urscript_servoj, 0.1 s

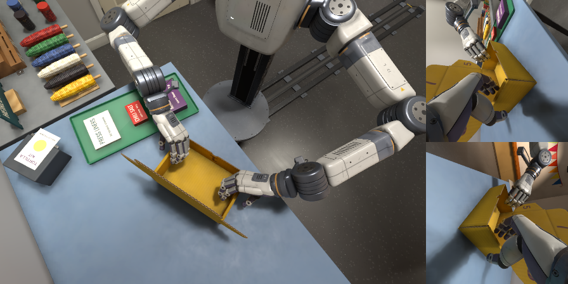R joints 63 29 -63 101 60 -54 -36, 600 12 874, 56 6 -82, 0 100 7, 50, tips 14 13 125, 21 79 126, 5 76 126, -13 77 122, -28 80 110. L joints 74 64 -78 95 113 -43 -84, 611 252 873, 56 -8 -83, 2 100 -8, 51, tips 15 -15 125, 21 -82 126, 4 -79 125, -13 -84 122, -28 -79 110. Torso joints 587. Base. Camera 736 211 1537, -33 -15 -93, -53 85 5
servoj([1.0918, 0.4995, -1.1006, 1.7548, 1.0536, -0.9493, -0.6269]) # right
rq_move(123) # right
set_thumb([0.014, 0.013, 0.125]) # right
set_index([0.021, 0.079, 0.126]) # right
set_middle([0.005, 0.076, 0.126]) # right
set_ring([-0.013, 0.077, 0.122]) # right
set_little([-0.028, 0.080, 0.110]) # right
servoj([1.2992, 1.1083, -1.3670, 1.6652, 1.9689, -0.7524, -1.4632]) # left
rq_move(119) # left
set_thumb([0.015, -0.015, 0.125]) # left
set_index([0.021, -0.082, 0.126]) # left
set_middle([0.004, -0.079, 0.125]) # left
set_ring([-0.013, -0.084, 0.122]) # left
set_little([-0.028, -0.079, 0.110]) # left
set_torso([0.587])
set_base([0.000, 0.000, 0.0000])

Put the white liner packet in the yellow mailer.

servoj([1.1530, 0.4949, -1.0601, 1.7409, 1.1492, -1.0488, -0.5521]) # right
rq_move(0) # right
set_thumb([0.015, -0.012, 0.123]) # right
set_index([0.021, 0.105, 0.124]) # right
set_middle([0.005, 0.102, 0.126]) # right
set_ring([-0.012, 0.103, 0.123]) # right
set_little([-0.028, 0.100, 0.104]) # right
servoj([1.3765, 1.1107, -1.3557, 1.6585, 1.9693, -0.8666, -1.3089]) # left
rq_move(0) # left
set_thumb([0.016, 0.008, 0.125]) # left
set_index([0.021, -0.103, 0.125]) # left
set_middle([0.004, -0.106, 0.125]) # left
set_ring([-0.013, -0.106, 0.122]) # left
set_little([-0.028, -0.100, 0.104]) # left
set_base([0.000, 0.000, 0.0005])
